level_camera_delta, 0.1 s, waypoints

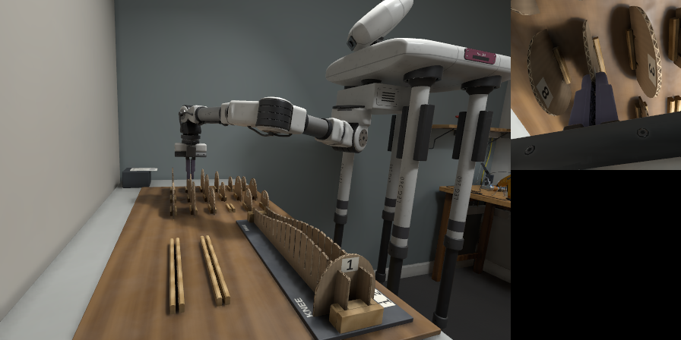R -234 183 946, 0 100 0, 95 0 30, 3. Base. Camera 286, 1 16 99, 100 -5 0

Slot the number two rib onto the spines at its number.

R501451499500499500497 B500500500
